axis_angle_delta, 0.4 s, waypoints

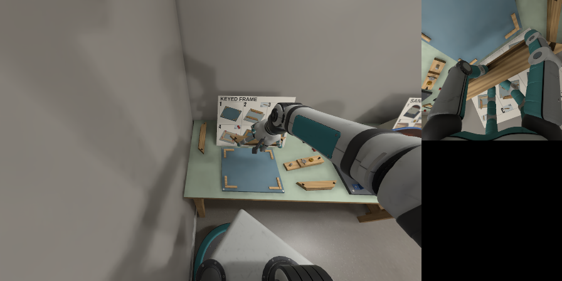R 445 306 221, 29 23 -93, 75 55 37, 33, tips 0 -25 146, 89 -29 145, 15 20 146, -15 20 146, -95 -31 143. Base. Camera -1 234 735, 47 37 -80, 62 -78 0

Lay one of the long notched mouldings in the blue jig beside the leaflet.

position: 3.0 2.2 -7.6; rotation: -0.58 0.82 -0.03 7.2; gripper: 1.8; thumb: 0.0 1.5 -0.7; index: 0.0 0.0 0.0; middle: 0.2 -1.1 -0.4; ring: -0.3 -0.9 -0.3; little: -0.5 -0.2 -0.3
base: 0.0 0.0 0.0
